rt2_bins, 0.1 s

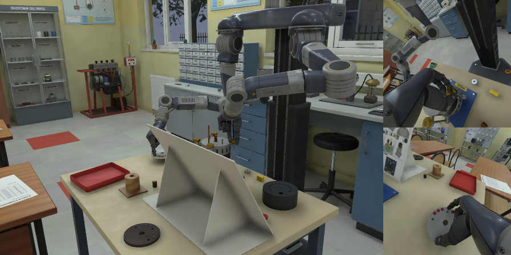R 474 -225 866, -7 38 -92, 98 18 0, 54, tips 15 1 125, 16 93 126, 7 45 63, -10 43 56, -22 41 51. L 368 126 982, 1 0 -100, 53 85 0, 9, tips 27 -34 123, 24 -64 126, 5 -52 122, -10 -41 58, -21 -40 53. Base. Camera 1137 954 1360, -55 -79 -28, -81 58 -3

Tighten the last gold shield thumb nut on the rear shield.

0 128 128 128 128 128 128 152 128 128 128 128 128 128 128 128 128 128 128 128 128 128 128 128 128 128 129 129 103 255 127 129 128 128 128 128 128 127 129 128 128 128 128 128 128 128 128 128
